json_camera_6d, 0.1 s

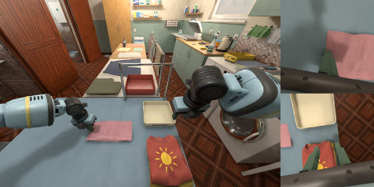R 174 100 411, -1 61 79, 100 -6 6, 39. L -301 220 576, 7 77 64, 100 -5 -6, 0. Base. Head 0 39. Camera 1347, 0 -78 -63
{"right": {"position": [0.174, 0.100, 0.411], "rotation": [-0.084, -0.791, 0.606, 0.996, -0.059, 0.061], "gripper": 0.039}, "left": {"position": [-0.301, 0.220, 0.576], "rotation": [0.012, -0.639, 0.769, 0.997, -0.048, -0.056], "gripper": 0.000}, "base": [0.000, 0.000, 0.000], "head": [-0.001, 0.682]}

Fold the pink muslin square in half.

{"right": {"position": [0.174, 0.100, 0.411], "rotation": [-0.084, -0.791, 0.606, 0.996, -0.059, 0.061], "gripper": 0.039}, "left": {"position": [-0.301, 0.220, 0.576], "rotation": [0.012, -0.638, 0.770, 0.998, -0.045, -0.053], "gripper": 0.000}, "base": [0.000, 0.000, 0.000], "head": [-0.001, 0.684]}
